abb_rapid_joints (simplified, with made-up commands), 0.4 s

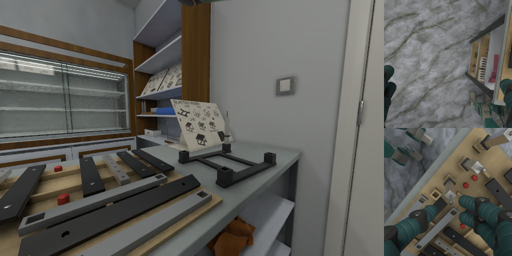R joints 130 38 -75 99 115 -92 51, 377 40 226, 1 0 -100, 77 64 0, 26, tips 0 -22 146, 12 21 147, -12 21 147. L joints 147 23 105 74 67 95 -155, 510 464 355, 26 0 -97, -1 -100 0, 126, tips 0 75 145, 12 -74 147, -12 -74 147. Torso joints 441. Base. Head -46 6. Camera 168 -66 183, 69 -71 -10, -72 -70 0
T_ROB_R: MoveAbsJ [129.8,38.1,-74.7,99.4,115.3,-91.9,50.8], v10, fine, tool0;
T_ROB_R: g_MoveTo 25.9;
T_ROB_R: Set_thumb [0.0,-21.9,145.6];
T_ROB_R: Set_index [11.5,21.1,147.0];
T_ROB_R: Set_middle [-11.5,21.1,146.9];
T_ROB_L: MoveAbsJ [147.5,22.5,105.2,73.8,66.8,94.7,-155.0], v10, fine, tool0;
T_ROB_L: g_MoveTo 126.1;
T_ROB_L: Set_thumb [0.0,75.1,145.5];
T_ROB_L: Set_index [11.5,-74.1,146.5];
T_ROB_L: Set_middle [-11.5,-74.1,146.5];
Set_torso [440.7];
Set_base [0.0,0.0,0.0];
Set_head [-45.9,5.7];

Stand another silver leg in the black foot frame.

T_ROB_R: MoveAbsJ [128.6,38.1,-76.7,101.1,113.8,-89.2,51.2], v60, fine, tool0;
T_ROB_R: g_MoveTo 26.3;
T_ROB_R: Set_thumb [0.0,-21.8,145.6];
T_ROB_R: Set_index [11.5,21.7,147.0];
T_ROB_R: Set_middle [-11.5,21.9,146.9];
T_ROB_L: MoveAbsJ [147.3,22.5,105.3,73.7,66.9,94.7,-154.9], v10, fine, tool0;
Set_base [0.0,0.2,0.0];
Set_head [-45.9,5.9];
